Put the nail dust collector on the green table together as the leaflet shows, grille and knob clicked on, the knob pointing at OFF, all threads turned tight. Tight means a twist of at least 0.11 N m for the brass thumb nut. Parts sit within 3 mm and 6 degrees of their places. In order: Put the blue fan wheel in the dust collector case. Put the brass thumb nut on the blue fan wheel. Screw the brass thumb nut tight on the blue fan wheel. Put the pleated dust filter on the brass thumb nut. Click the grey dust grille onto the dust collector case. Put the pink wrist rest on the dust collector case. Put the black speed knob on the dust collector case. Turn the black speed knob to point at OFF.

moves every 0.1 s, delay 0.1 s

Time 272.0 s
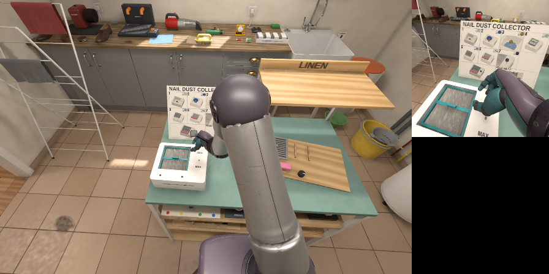C550 R494673382443582509515500599015t515526624i515568625m507543574r490540566l478539560e518553312

R569500511e542501513
R570502512500502501500e541505514
R570504512500502501500e539508514
R570505513500502501500e538510514
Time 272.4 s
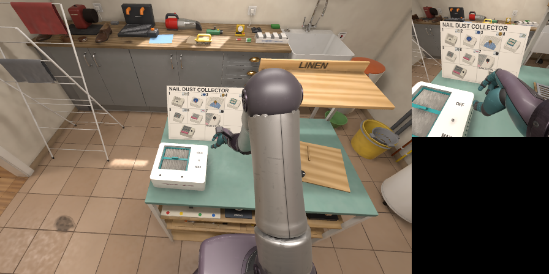C550 R515673386443582510517500599015t515526624i515568625m507543574r490540566l478539560e532554317

R569506513e536512514
R569507513500502500500
R569507514
R569509514500502501500
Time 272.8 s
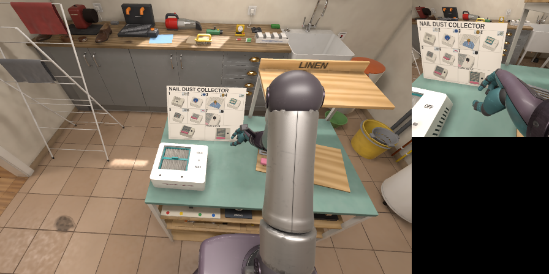C550 R541676392443581511519500598015t515526624i515568625m507543574r490540566l478539560e544558321

R568509515500502501500
R568510515500503501500
R567511516
R567513516501503500500
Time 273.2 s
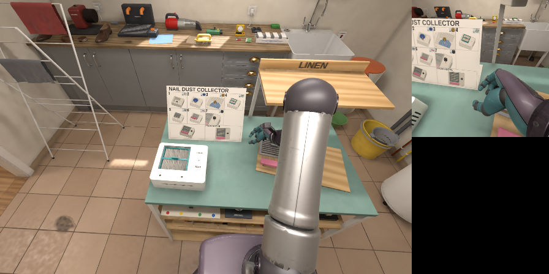C550 R564680398442581512521500598015t515526624i515568625m507543574r490540566l478539560e556566326

R567516516
R564520516501502500500
R561524516500502500500
R553529514500502500500
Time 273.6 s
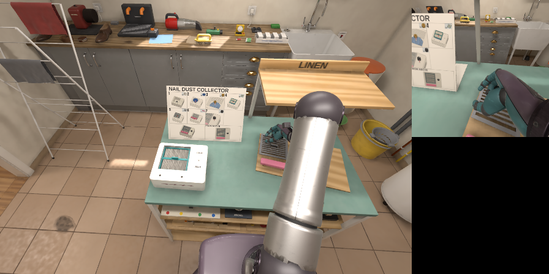C550 R585687404443581514524500597015t515526624i515568625m507543574r490540566l478539560e567579330

R542533511500502501500
R528531507
R516525504501502500500
R507516501
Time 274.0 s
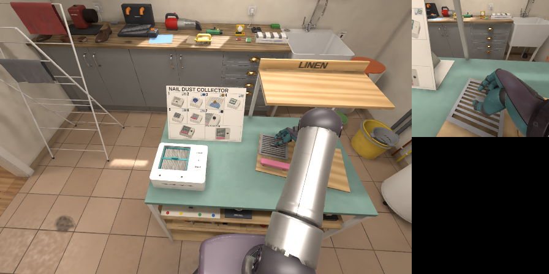C550 R595697406442580515525501597015t515526624i515568625m507543574r490540566l478539560e575592332

hold
hold
hold
hold
hold
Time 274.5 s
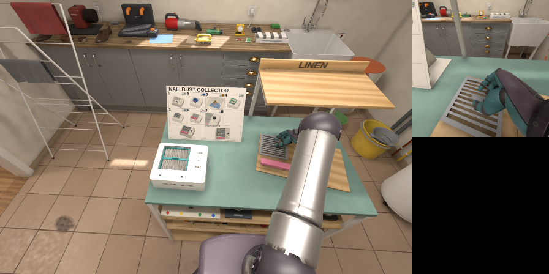C550 R595699406442580515526500597015t515526624i515568625m507543574r490540566l478539560e575594333

R499499500
R498499500
hold
R498499499
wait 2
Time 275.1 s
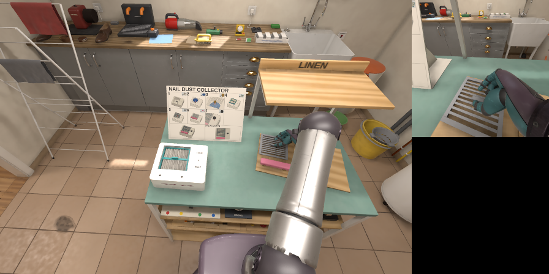C550 R595699407442580515526500597015t515526624i515568625m507543574r490540566l478539560e575594333

hold
R499503499
R499507498500501500500
R499513498
R499515498t501504500i500496500
R499514499500501500500
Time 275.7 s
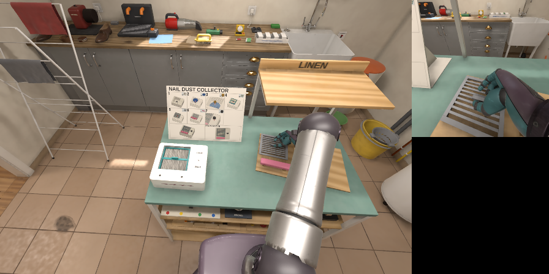C550 R595702406443580516526500596014t515527624i515567625m507543574r490540566l478539560e576596333

R499510499t500504500i500495500
Rt500504500i500495500
Ri500495500
Rt500503500i500499500
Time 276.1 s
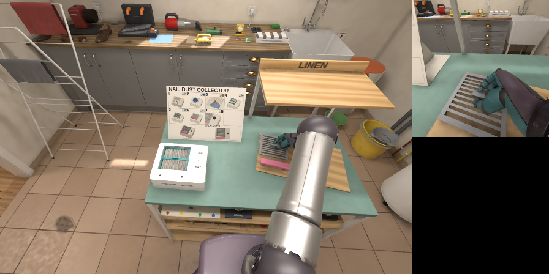C550 R594705406443580516527500596006t515532624i515562626m507543574r490540566l478539560e576598334

Rt500499500i500498500
Rt500504499i501494498m500500499l501500499
Rt501508498i502490497m500500497r500500497l501500497
Rt501511497i502488496
Rt500509497i501490497m500500497r500500497l501500497
Rt500506498i501493498m500500497r500500497l501500498
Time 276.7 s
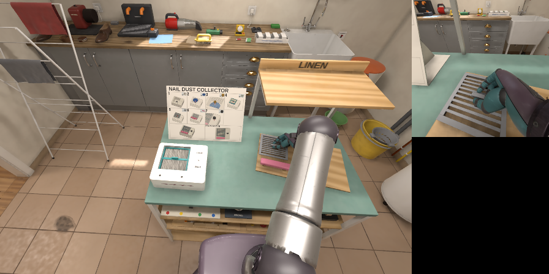C550 R594705406443580516527500596006t516531624i516561626m507544570r490540562l479539556e576598334

Rt500505499i501494499m500500497l500500498
R500498499t500505499m500500497r500501498l500501498
R500495499i500495498m500500497
R499489498
R497482496
